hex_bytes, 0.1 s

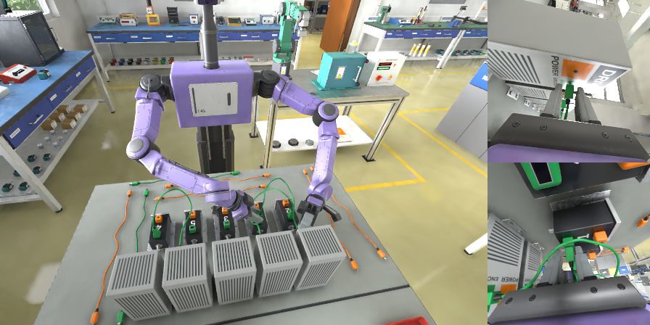R 66 682 476, 65 75 11, -17 0 99, 27. L 205 638 385, -51 0 -86, 0 -100 1, 27. Base. Camera 787, 2 66 75, 100 -2 0

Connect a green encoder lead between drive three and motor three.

8008017AD800800800B757FD7FE7B0800800800B76800800800
